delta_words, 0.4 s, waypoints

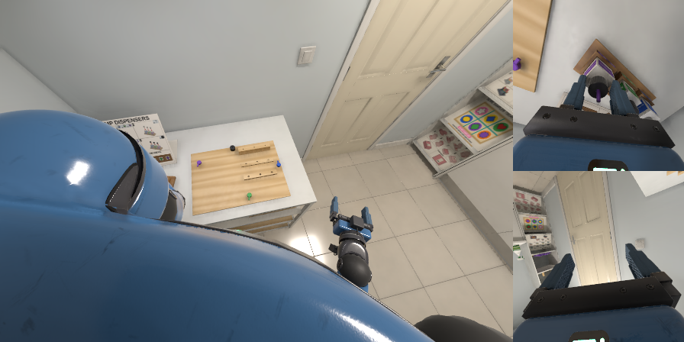R 331 593 184, 35 34 87, -93 0 37, 94. L -526 782 406, 0 100 0, -87 0 -49, 45. Base. Camera 908, 0 88 48, 100 0 0

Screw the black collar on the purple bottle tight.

R right 0 L right 0 ccw 50
